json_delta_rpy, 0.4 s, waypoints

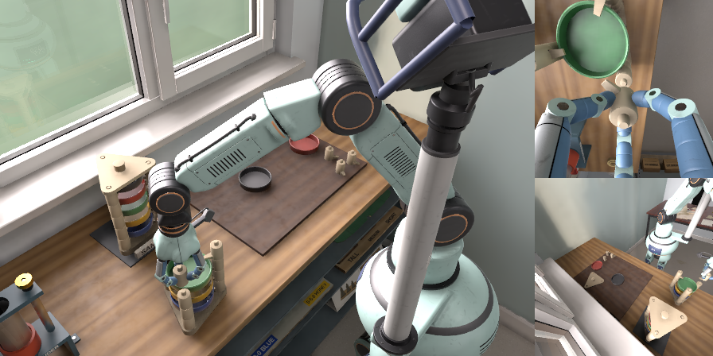R 340 431 227, 2 1 -100, -88 47 -1, 23, tips 0 -19 146, 17 9 146, -18 11 146. Base. Camera -195 761 1041, 50 -56 -66, -74 -67 2

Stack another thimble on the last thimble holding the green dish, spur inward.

{"arm": {"position": {"x": 1.3, "y": -1.1, "z": -23.8}, "rotation": {"roll": -0.1, "pitch": 0.0, "yaw": -0.2}, "grip": 0.06, "thumb": {"thumb_x": 0.0, "thumb_y": 21.2, "thumb_z": -11.6}, "index": {"index_x": -27.3, "index_y": -15.8, "index_z": -18.1}, "middle": {"middle_x": 27.4, "middle_y": -15.9, "middle_z": -17.9}}, "base": {"forward": 0.0, "left": 0.1, "turn_left": 0.0}}
